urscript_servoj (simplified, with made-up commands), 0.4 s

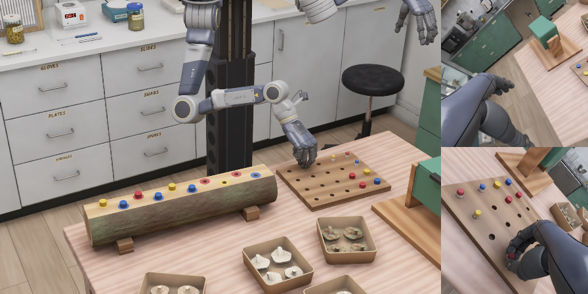R joints 40 26 -77 102 9 -74 29, 472 -63 896, 0 0 -100, 97 26 0, 5, tips 15 37 125, 24 59 125, 6 55 125, -10 40 66, -21 39 60. L joints -29 104 62 104 -74 -104 -71, 458 320 1237, 0 0 -100, -100 0 0, 96, tips 15 12 123, 21 -106 124, 4 -106 125, -13 -107 122, -28 -104 102. Torso joints 654. Base. Camera 1801 -1053 1915, -76 40 -51, 47 88 -1
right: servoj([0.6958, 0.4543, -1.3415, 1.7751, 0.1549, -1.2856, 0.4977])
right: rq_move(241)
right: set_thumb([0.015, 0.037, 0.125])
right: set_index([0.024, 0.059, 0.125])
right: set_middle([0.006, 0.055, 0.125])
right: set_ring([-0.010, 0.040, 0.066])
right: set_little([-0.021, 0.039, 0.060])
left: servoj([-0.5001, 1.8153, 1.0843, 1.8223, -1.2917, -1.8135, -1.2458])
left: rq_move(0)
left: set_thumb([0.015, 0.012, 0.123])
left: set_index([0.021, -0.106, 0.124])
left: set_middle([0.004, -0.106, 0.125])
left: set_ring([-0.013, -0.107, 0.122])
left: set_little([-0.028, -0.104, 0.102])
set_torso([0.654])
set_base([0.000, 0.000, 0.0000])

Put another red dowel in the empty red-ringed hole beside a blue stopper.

right: servoj([0.6840, 0.4675, -1.3277, 1.7901, 0.1659, -1.3083, 0.5012])
right: rq_move(255)
right: set_thumb([0.016, 0.043, 0.122])
right: set_index([0.023, 0.053, 0.124])
right: set_middle([0.006, 0.052, 0.124])
right: set_ring([-0.009, 0.040, 0.060])
right: set_little([-0.020, 0.040, 0.054])
set_base([0.000, 0.000, -0.0002])
